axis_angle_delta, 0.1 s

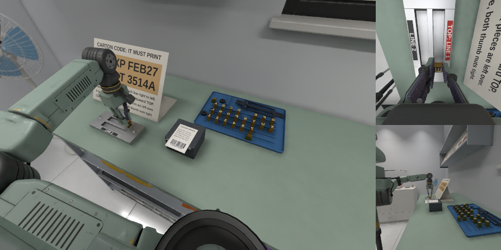R 558 428 884, 0 0 -100, 100 -10 0, 17. Base. Head 21 46. Camera 231 28 1320, 64 24 -73, 35 -94 0

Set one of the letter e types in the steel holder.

position: -0.1 0.1 -0.4; gripper: 1.2
base: 0.0 0.0 0.0
